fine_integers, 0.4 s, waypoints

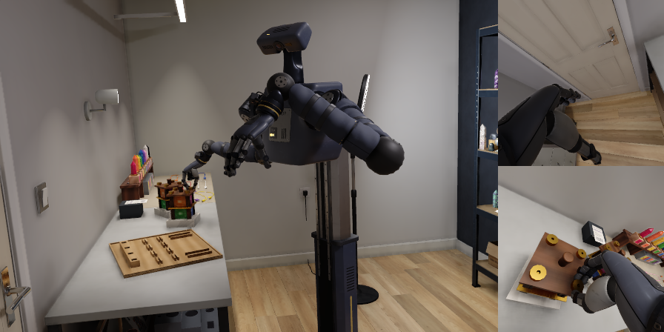R 118 -772 177, 1 -1 -100, 62 -79 2, 17, tips 16 32 124, 23 64 125, 6 64 125, -10 41 63, -21 39 57. L 457 319 436, 0 0 -100, -100 0 0, 96, tips 15 12 123, 21 -106 124, 4 -106 125, -13 -107 122, -28 -104 102. Base. Camera 1071 1307 625, -52 -84 -16, -84 54 -6
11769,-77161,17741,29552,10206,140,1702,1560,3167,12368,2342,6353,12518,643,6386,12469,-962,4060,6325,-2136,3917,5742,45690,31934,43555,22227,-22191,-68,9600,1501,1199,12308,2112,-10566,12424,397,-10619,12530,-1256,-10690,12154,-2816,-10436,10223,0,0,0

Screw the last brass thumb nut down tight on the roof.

11724,-77023,17714,30971,4618,9,141,1716,5452,11553,2142,5053,12118,558,5235,12018,-958,4056,5884,-2036,4017,5442,45685,31954,43555,22225,-22190,-62,9600,1500,1197,12309,2112,-10565,12424,397,-10619,12530,-1257,-10691,12154,-2816,-10436,10223,0,-2,0
